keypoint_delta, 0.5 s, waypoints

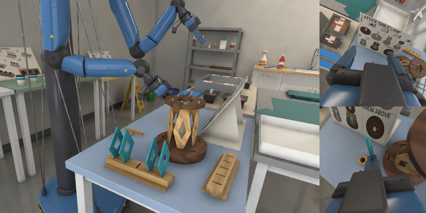R 82 261 840, 69 71 17, 23 1 -97, 3. L 222 -27 1071, 64 76 -15, -23 0 -97, 94. Camera 409, 2 31 95, 100 -7 0

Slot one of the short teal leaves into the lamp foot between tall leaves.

R506534482514497433499497441 L501500500
